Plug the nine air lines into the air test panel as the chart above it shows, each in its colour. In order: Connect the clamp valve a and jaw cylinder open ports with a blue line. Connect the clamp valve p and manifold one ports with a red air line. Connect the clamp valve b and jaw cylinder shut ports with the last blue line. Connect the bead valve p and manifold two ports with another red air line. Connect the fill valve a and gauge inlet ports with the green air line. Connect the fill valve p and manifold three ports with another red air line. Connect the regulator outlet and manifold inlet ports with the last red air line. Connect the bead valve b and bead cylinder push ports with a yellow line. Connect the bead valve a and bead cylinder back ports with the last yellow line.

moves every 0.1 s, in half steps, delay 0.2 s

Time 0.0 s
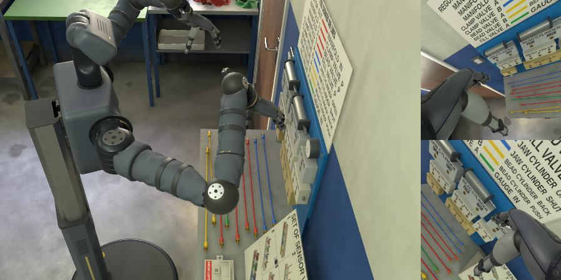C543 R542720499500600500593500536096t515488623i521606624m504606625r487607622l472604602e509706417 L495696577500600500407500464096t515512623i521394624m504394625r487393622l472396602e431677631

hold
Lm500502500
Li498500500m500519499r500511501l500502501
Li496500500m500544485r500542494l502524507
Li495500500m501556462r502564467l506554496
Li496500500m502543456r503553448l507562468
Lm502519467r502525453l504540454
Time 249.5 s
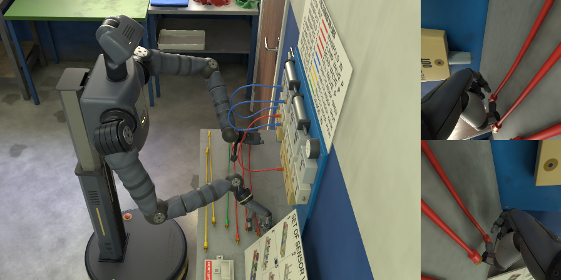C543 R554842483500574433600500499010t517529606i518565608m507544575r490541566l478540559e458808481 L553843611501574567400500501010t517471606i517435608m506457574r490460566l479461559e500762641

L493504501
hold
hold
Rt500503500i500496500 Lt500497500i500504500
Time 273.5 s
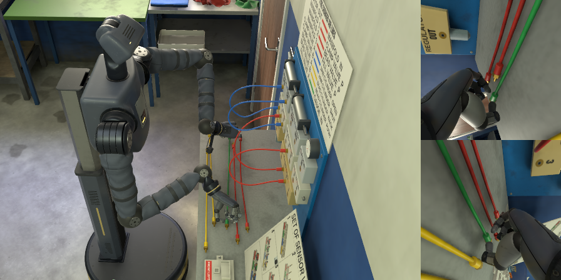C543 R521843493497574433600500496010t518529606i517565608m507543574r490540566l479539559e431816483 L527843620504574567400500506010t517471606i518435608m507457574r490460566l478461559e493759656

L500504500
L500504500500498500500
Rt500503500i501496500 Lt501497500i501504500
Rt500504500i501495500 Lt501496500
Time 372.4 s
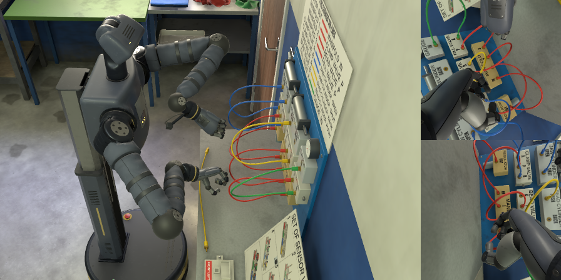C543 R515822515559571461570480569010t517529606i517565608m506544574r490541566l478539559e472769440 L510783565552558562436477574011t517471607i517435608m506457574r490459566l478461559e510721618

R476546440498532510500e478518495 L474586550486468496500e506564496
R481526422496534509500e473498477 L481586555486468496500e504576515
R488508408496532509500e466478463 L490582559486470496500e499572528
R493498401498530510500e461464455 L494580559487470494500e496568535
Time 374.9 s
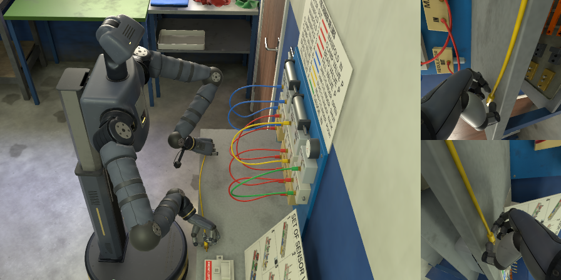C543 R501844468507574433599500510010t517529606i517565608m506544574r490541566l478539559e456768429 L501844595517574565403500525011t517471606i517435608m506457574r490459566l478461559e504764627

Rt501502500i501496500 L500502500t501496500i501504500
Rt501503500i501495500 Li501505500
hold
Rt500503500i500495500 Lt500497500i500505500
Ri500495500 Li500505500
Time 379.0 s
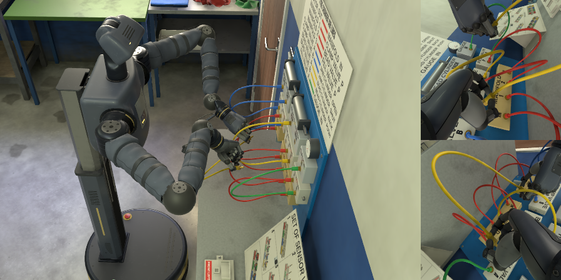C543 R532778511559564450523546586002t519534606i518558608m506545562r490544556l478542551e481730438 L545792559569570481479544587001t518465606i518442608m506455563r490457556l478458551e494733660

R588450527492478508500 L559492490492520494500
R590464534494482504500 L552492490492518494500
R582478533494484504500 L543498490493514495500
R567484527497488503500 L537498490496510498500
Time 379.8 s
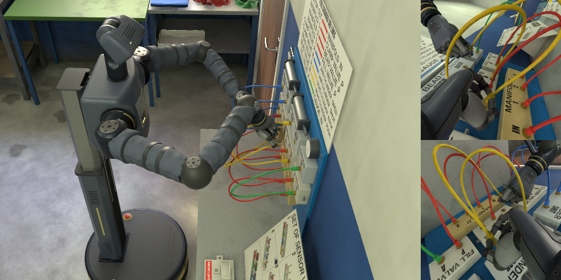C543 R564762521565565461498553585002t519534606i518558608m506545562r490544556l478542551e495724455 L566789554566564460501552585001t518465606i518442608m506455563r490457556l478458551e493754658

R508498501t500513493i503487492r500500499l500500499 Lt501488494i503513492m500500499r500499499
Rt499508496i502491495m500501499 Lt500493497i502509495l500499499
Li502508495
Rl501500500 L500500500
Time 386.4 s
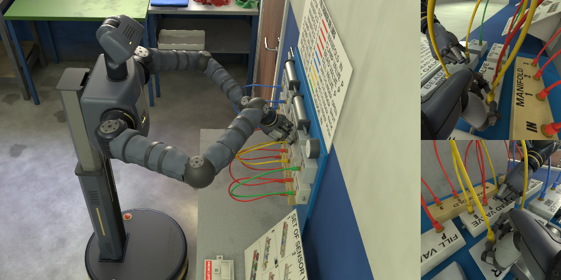C543 R575759522579553469498553585009t518530606i518563608m506544567r490542558l478541552e495726454 L575788553579552466502553585009t519470606i518437607m506457569r490459561l478460554e494760655

R477500499m500500505r500500503 L477500499501498498500m500499503r500499503l501502503e496494509
R487500501r500500502l501499504 Lr500500502e498496506
Rr500500502l500500502 L497500501r500500502
Rm500500501l500500501 Ll500499501
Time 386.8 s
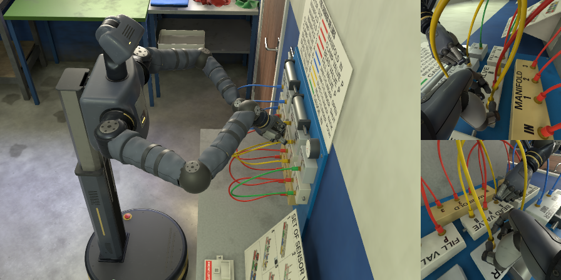C543 R570759522581550471498553585008t518530606i518564608m506544573r490542563l479539558e492727451 L570788553581549468501553585009t518470606i518436607m506456574r490459564l479462558e493758656

Rt499504500i500496500r500499502 Lt500496500i500504500r500500501l500499502
Rt499505500i500495500 Lt500495500
Li501505500
Ri500496500 Li501505500
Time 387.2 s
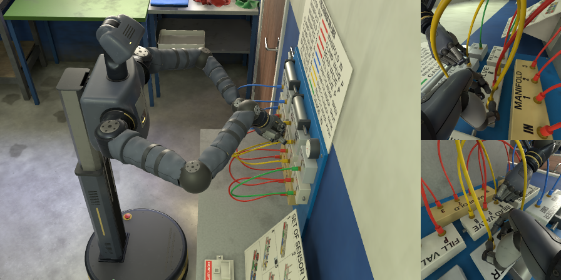C543 R570759522581551471497553585004t517533606i518561608m506544574r490541566l478539559e492727451 L570788553581549468501553585005t518468606i518439608m506456574r490459566l478461559e493758656

Rt500501500i500497500
Rt500501500 Lt500499500i500502500
Rt500502500 L500500500t500498500
Rt501502498i501496498r500500499 Lt500502500
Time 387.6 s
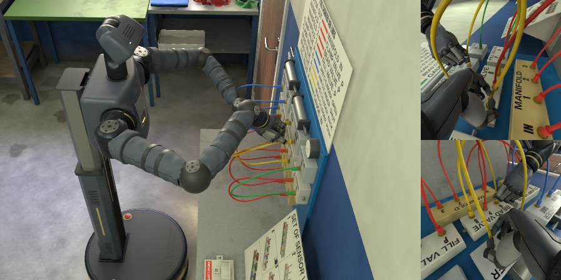C543 R570759522581551471497553585000t517536606i518557608m506544574r490540566l478539559e492727451 L570788553581549468501553585000t518465606i519443608m506456574r490459566l478461560e493758657

Rt501507496i502491496m500500497r500500497l501500498 Lt500498498i501504498m500500499r500500499l500500499
Rt501510494i502488494 Lt500494496i501508496m500500497r500500497l501500497
Rt501507497i501493497m500500497r500500497l501501497 Lt500498501i500500501m500500501r500501500l501500500
Rt500505497m500500497r500500497 Lt500498500i500501500m500500501r500500501
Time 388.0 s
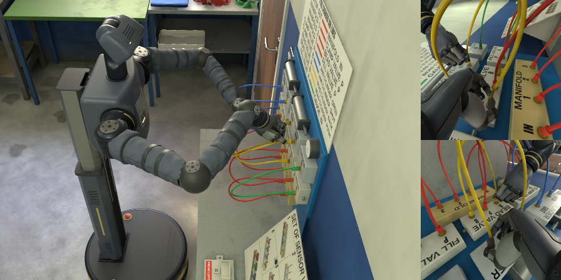C543 R571759522581551471497553585000t518537605i520554607m506544572r490540564l479539558e492727451 L571788553581549468501553585000t518464605i519446607m506456573r490459565l478461559e493758657

R498500499t499504498i497496498m500500497l501500498 Lt500495498i501505498m500500498r500500499l500499499
R504500500t500503499i500497499m500500497r500500497l500500498 L508500501i501505498r500500497l500500497
R512500498t500502499m500500497l500500498 L515500500t500497499i500503499r500500497
R516498498i500498500r500501498e502490505 L521500502t499498500m500500497r500500497l500500498
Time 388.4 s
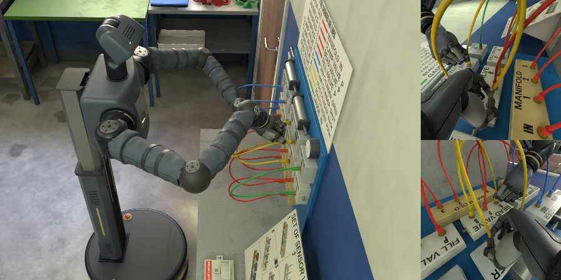C543 R571759522581551471497553585000t518537606i519553607m507544568r490540561l479540555e492727451 L571788553581549468501553585000t518463605i519446607m507456571r490460564l479461557e493758656

R520500498t500501500i500499500e505492509 L529502504t499500501i500500501m500500497l500499498
R525500498t499501500m500500502r500501501l500500501 L533504505t499499500i500501500m500500498r500499498l500499499
R530504496t499500501i500500501m500500504r500500503l500500502 L535504504
R533504495m500500505r500500504l500500503 Lt499498500i500502500
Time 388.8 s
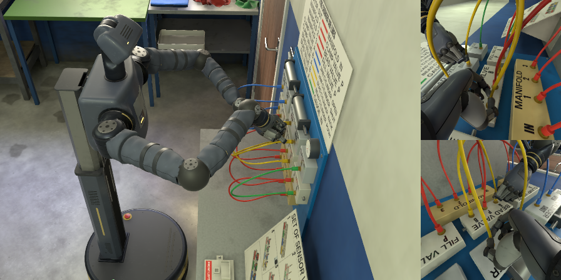C543 R571758522581551471497553585000t519537605i519553607m507544567r490541559l479540554e493726452 L572787553581549468502553585000t519463605i519446606m507456568r490459561l478460555e493760655

R535504495t499501501i500499501m500500503 Lt499497500i500503500m500500499r500499499l500500499
R535504495t499503500i500497500m500500499r499500500l501500500 Lt499496500m500500497r500499498l500499498
Rt499504500m500500497r500500497l501501498 Li500504500r500499497
Rt499505499i500496499 L524506504m500500497l501499498
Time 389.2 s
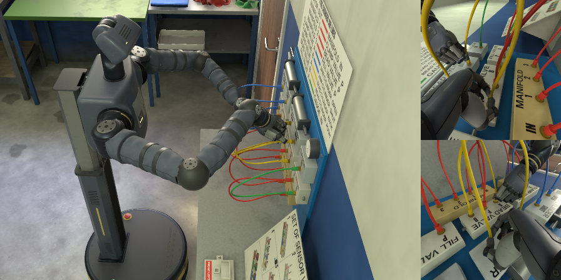C543 R571758522581551471497553585000t519537604i520554606m507544571r490541563l478540557e493726453 L572787553581549468502553585000t519463604i519447606m507456567r490458560l478460554e493761655

Ri500495499m500500497r500500497l500500498 L523506503i500503500m500499498r499499498l500499498
R528506495m500500497r500501497l500500498 L518506503t499497500
R523506497m500500498r500500498 L516506503i500502500
R521504496500502500500t499502501i500499501m500500501r500500501l501500500 L516506503t499500500i500499500m500500502r500501502l501500501
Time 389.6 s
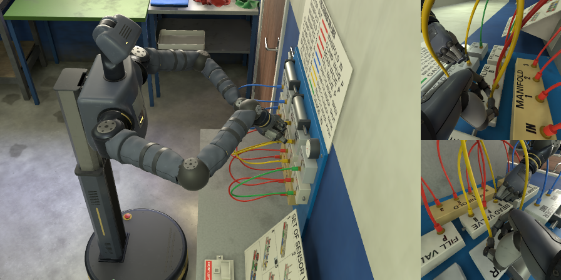C543 R572758522581551471497553585000t519537604i519554605m507544567r490541559l479540554e493726452 L572787553581549468502553585000t519463605i519447607m507455564r490457557l478458552e493761655

Rt499496503i499506502m500501504r500500503l501498503 Lt499505503i499493501m500503505r500502506l501501503
Rt499493503i499511502m500500504r500499504l500499506 Lt499508503i499489501m500503507r500501504l501502504
Rt498491503i498512502l500499505 Lt499509503i499490501m499501507r500501507l501502506
Rt498490504i498511503m500500502r500500502 Lt498510503i498491501m499499505
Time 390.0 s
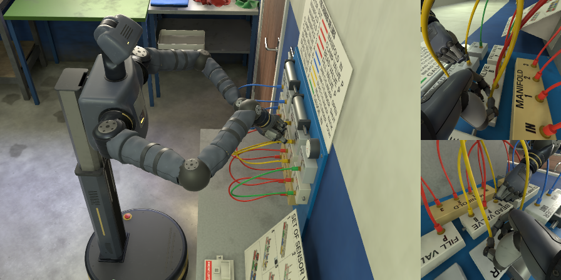C543 R572758522581550471498553585000t519537604i519557605m507544569r490541561l479539556e493726452 L572787553581549468502553585000t519464605i519442607m507458568r490459561l479459554e493760655

Rt496490504i499504501m500500505r500500502 Li499497500m500498504r500501503l500501504
Rt495490505i500500501r500500502l500500501 Lt499502500i499500500m500499502r500500501
Rt494490505i500498500r500500502 Lt500498499i500502500
Rr500500502
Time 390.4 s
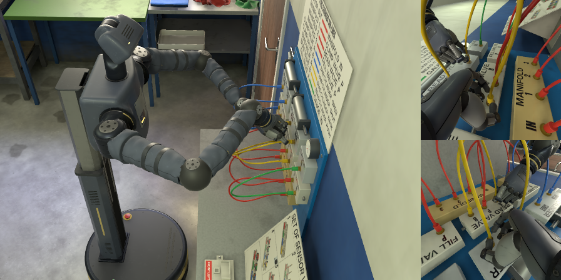C543 R572758523581550471498553585008t521532603i517566608m507544574r490540564l479539559e493726452 L574787554581549468501553585013t517473608i517434608m506456574r490460565l479461559e493760655

Rt493491505 Li500501500
Rt499500501
Rt502505499
Rt503506498
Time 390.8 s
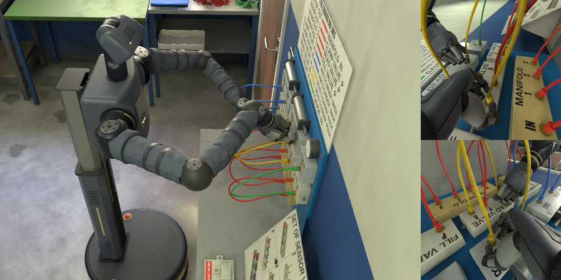C543 R575759522581551470498553585016t514523608i517565608m507544575r490540566l478539560e493726453 L575788553581549468501553585010t517471607i517435608m506456574r490459566l479461560e493760655

hold
R498500499 L498500499
R498500499 L498500499
R498498499 L498498499
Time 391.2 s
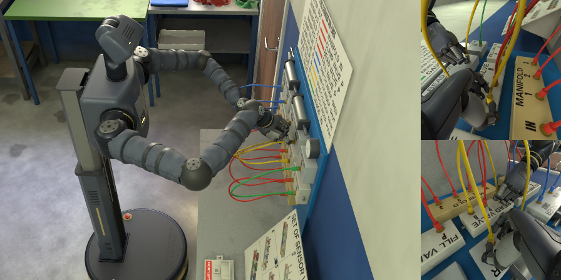C543 R574759522581551471498553585010t517529606i517565608m507544575r490540566l478539560e493726452 L574788553581549468501553585010t517471607i517435608m506456574r490459566l479461560e493760655

hold
hold
hold
hold
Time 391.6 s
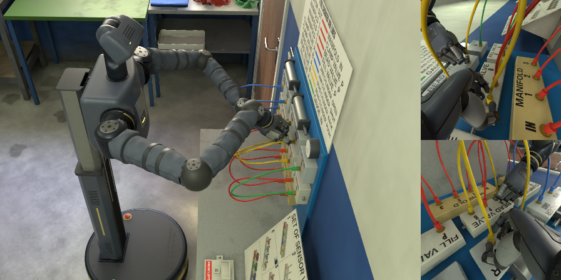C543 R574758522581550470498553585010t517529606i517565608m507544575r490540566l478539560e493726452 L574788553581549468501553585010t517471607i517435608m506456574r490459566l479461560e493760655

R493502501
R486502503t500501500i500499500
R481502503t500501499i500497499m500500499l500500499
R482500501t500501500i500499500m499500500l501500500
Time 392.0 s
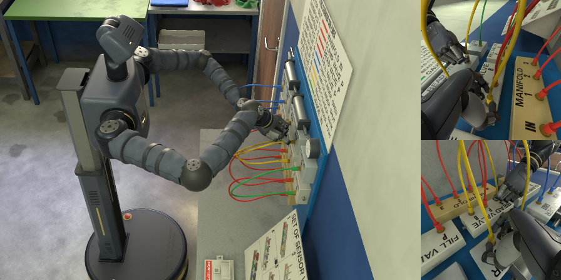C543 R572759522581551470498553585010t517529606i517565608m507544575r490540566l478539560e493726452 L574788553581549468501553585010t517471607i517435608m506456574r490459566l479461560e493760655

R489500500t501502499i501496499m500500499l501500499
Rt500500501i500501500m499500500l501500500
Ri500501500
Rt500503501i500496501
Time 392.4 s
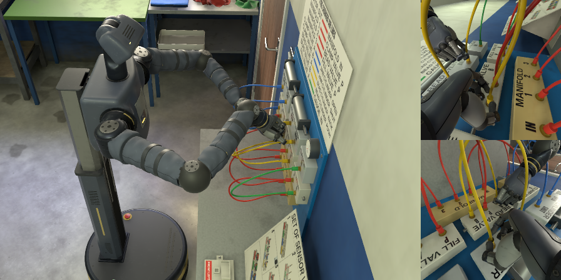C543 R570759522581550471498553585007t518531606i518562607m506544574r490540566l479539559e492726451 L574788553581549468501553585010t517471607i517435608m506456574r490459566l479461560e493760655

Rt500505500i500495500
hold
Rt500503500i501496500
Rt500502500i500497500
Ri500498500
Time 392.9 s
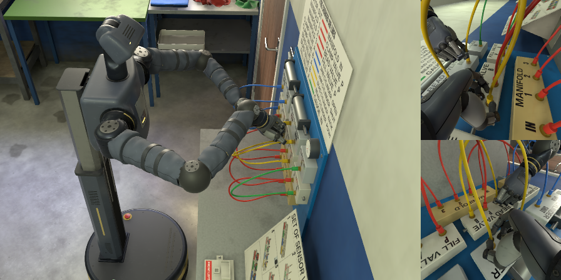C543 R570759522581551470498553585001t518535607i518559608m506544574r490540566l479539559e492726451 L574788553581549468501553585010t517471607i517435608m506456574r490459566l479461560e493760655

Rt500499499m501500501
Rt500501498i501495498m501500500r500500499
Rt501505496i502492496m500500497r500500497l500500498
Rt501509495i502490494l500500497
Rt500507497i501492496m500500497r500500497
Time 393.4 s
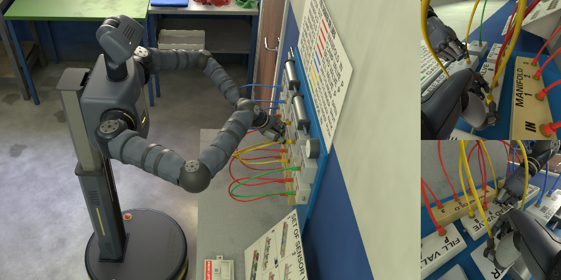C543 R570759522581551470498553585000t518536605i519555608m507543573r490540565l479539559e492726451 L574788553581549468501553585010t517471607i517435608m506456574r490459566l479461560e493760655

Rt500505498i501494497m500500497r500500497l501500497
Rt500503499i501495498m500500497
Ri501496498m500500497r500500497l501501498
Rt500502499i500497499m500500497r499500497l500501498
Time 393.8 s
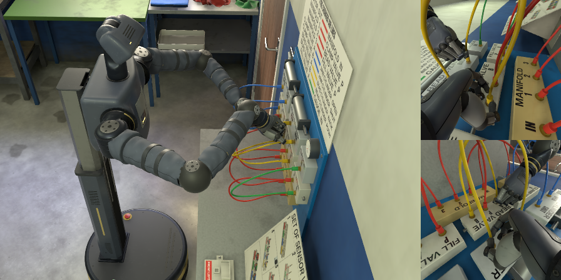C543 R570759522581551470498553585000t518537606i519554608m506544569r491540561l479539555e492726451 L574788553581549468501553585010t517471607i517435608m506456574r490459566l479461560e493760655

Rt500501500r499501498
Ri500498499r499502500l499501500
Rm500500501r500501502l500500501
R501500498t500501500m500500503l500500502
Rm500500504r500499503l501499502
Rl501499502
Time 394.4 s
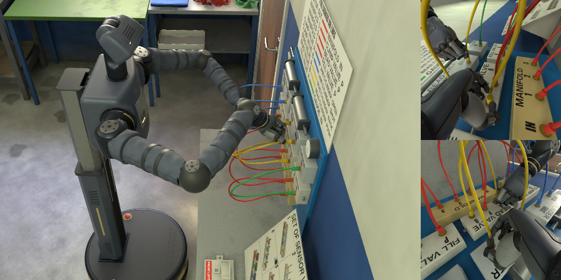C543 R570759522581551470498553585000t518536606i519554608m506544567r490541560l478540554e492726451 L574788553581549468501553585010t517471607i517435608m506456574r490459566l479461560e493760655

R500500500m500500503r500500502l500499502
Rr500500502l500500502
R504500500i501498499m500500502
R512500498i500498499
R517500496r500500501
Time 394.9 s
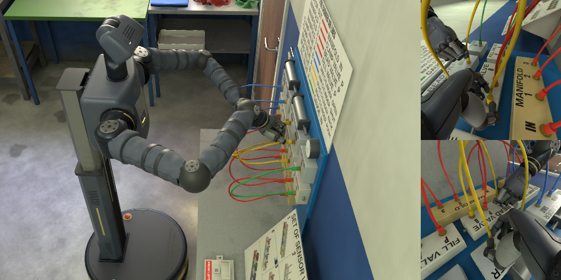C543 R570759522581551470498553585000t518537606i519554608m506543571r490541564l478539558e492726451 L574788553581549468501553585010t517471607i517435608m506456574r490459566l479461560e493760655

R522498494t500500501m500500501
R527498494
R532500492t499500500i500498500
R534500491t499502500i500497500m500500498r500500498l500500499
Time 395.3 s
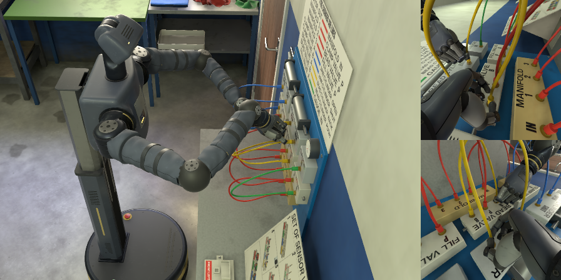C543 R571758522581551471497553585000t518537605i519554607m506543573r490541564l478540558e493726452 L573787553581549468502553585010t517471607i517435608m506456574r490459566l479461560e493760655

R533502490t500504499i501495499m500500497r500500497l501500498
R528500490i501494499m500500497
Rt500505499i501493499m500500497r500500497l501501498
R524500491t500506499m500500497r500500497l501501498
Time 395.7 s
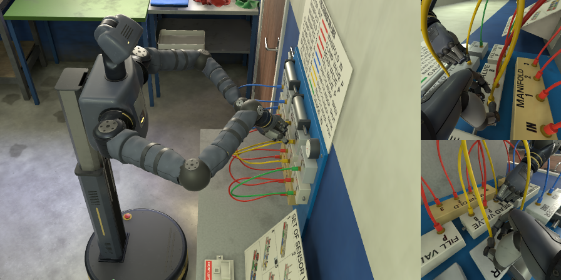C543 R573758522581551471497553585000t519538604i520554605m507543570r490540562l479540556e493726452 L573787553581549468502553585010t517471607i517435608m506456574r490459566l479461560e493760655

R516502494m500500497l500500498
R511502494t499504499i500495499m500500499
Rt499499501i499501501m500500502r500500502l500499502
Rt499493503i499509501m500498504r500500504l501498503
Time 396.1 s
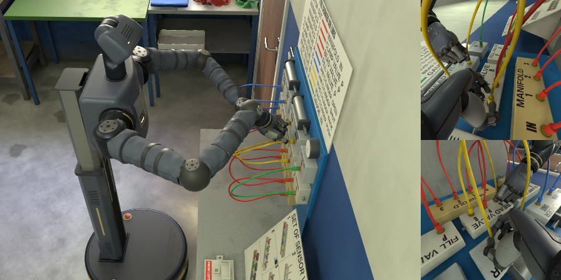C543 R572759522581551471497553585000t519538604i519553606m507543567r490540559l479540554e493726452 L573787553581549468501553585010t517471607i517435608m506456574r490459566l479461560e493760655

Rt499492502i498511502m500500507l500499505
Rt499491503i498511502
Rt499492502i499509503r500500502
Rt499498500i498509504r500500502
